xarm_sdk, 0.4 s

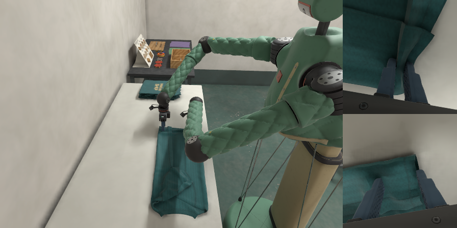R 733 -280 27, 0 11 -99, 0 -99 -11, 50. L 525 -270 17, 1 0 -100, 0 -100 0, 14. Base. Camera 617 981 936, 4 -84 -54, -100 -6 1
right.set_servo_cartesian([732.7, -279.8, 26.7, -174.0, 0.0, -0.2])
right.set_gripper_position(384)
left.set_servo_cartesian([524.9, -270.3, 17.3, -179.9, -0.3, -0.2])
left.set_gripper_position(107)
base.move(0.0, 0.0, 0.0)

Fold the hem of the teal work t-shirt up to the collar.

right.set_servo_cartesian([734.2, -280.6, 13.3, -172.9, -0.1, -0.1])
left.set_servo_cartesian([524.9, -269.6, 14.9, -179.8, -0.3, -0.2])
left.set_gripper_position(89)
